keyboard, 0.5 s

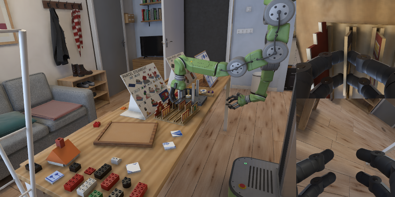R 634 642 1552, -67 42 62, 36 -55 76, 29, tips 18 -23 147, 18 22 147, -18 22 147, -18 -22 147. L 150 458 1200, -14 99 9, 81 17 -56, 0, tips 19 8 146, 18 -7 146, -18 -7 147, -18 8 147. Base. Camera 1278, -2 34 94, 100 7 0

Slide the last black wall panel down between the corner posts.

L> r11 thumb 0 -4 -2 index 0 4 -3 middle 0 5 -4 ring 0 -5 -3
